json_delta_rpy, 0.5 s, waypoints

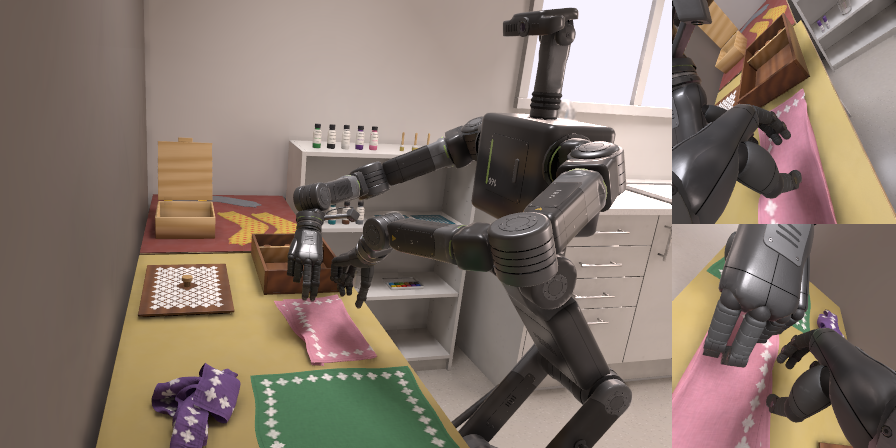R 517 -22 87, 6 4 -100, 22 97 5, 44, tips 15 17 124, 24 76 125, 6 76 125, -10 40 66, -21 39 59. L 423 16 85, 6 -4 -100, -21 98 -5, 44, tips 15 -17 124, 23 -76 125, 6 -77 125, -10 -41 65, -21 -39 60. Base. Camera 788 1104 587, -27 -92 -28, -96 25 7

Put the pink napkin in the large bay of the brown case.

{"right": {"position": {"x": 14.7, "y": 18.8, "z": -50.2}, "rotation": {"roll": -2.5, "pitch": 3.6, "yaw": 12.6}, "thumb": {"thumb_x": 0.1, "thumb_y": -0.1, "thumb_z": 0.0}, "index": {"index_x": 0.0, "index_y": 0.1, "index_z": 0.0}, "middle": {"middle_x": 0.0, "middle_y": 0.1, "middle_z": 0.0}, "little": {"little_x": 0.2, "little_y": 0.0, "little_z": 0.1}}, "left": {"position": {"x": 0.4, "y": -18.3, "z": -49.5}, "rotation": {"roll": 2.4, "pitch": 4.1, "yaw": -12.4}, "thumb": {"thumb_x": 0.1, "thumb_y": 0.1, "thumb_z": 0.0}, "ring": {"ring_x": 0.0, "ring_y": -0.1, "ring_z": -0.2}, "little": {"little_x": 0.2, "little_y": -0.6, "little_z": -0.1}}, "base": {"forward": 0.2, "left": 0.0, "turn_left": 0.0}}
